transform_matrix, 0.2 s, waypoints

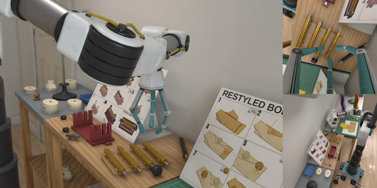R 467 -217 112, 5 9 -99, 100 -7 5, 40, tips 0 -26 200, 23 13 200, -23 13 200. Camera 4 -1041 500, 44 85 -28, 89 -45 3
matrix: 0.066 0.997 0.051 0.467 0.994 -0.070 0.087 -0.217 0.090 0.045 -0.995 0.112; gripper: 0.040; thumb: 0.000 -0.026 0.200; index: 0.023 0.013 0.200; middle: -0.023 0.013 0.200

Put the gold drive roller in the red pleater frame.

matrix: -0.012 0.999 0.036 0.468 1.000 0.012 0.004 -0.218 0.004 0.036 -0.999 0.101; gripper: 0.041; thumb: 0.000 -0.027 0.200; index: 0.023 0.014 0.200; middle: -0.023 0.014 0.200
